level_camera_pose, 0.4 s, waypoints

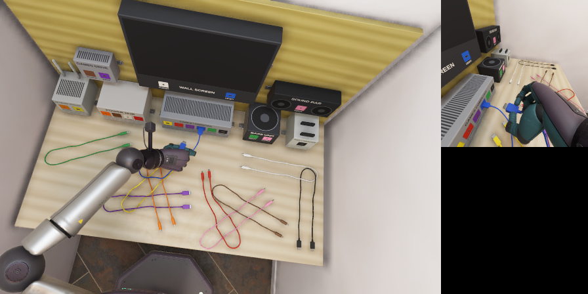R -31 979 319, 12 84 53, 97 0 -23, 6, tips 19 32 107, 18 63 107, 6 45 63, -10 43 56, -22 42 51. Base. Camera 1158, 10 94 32, 99 -11 0
R492745330512584553597500477006t500500500i500500500m500500500r500500500l500500500 B500500500

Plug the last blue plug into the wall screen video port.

R528736349508584553599500485000t501517490i503484491l501500500
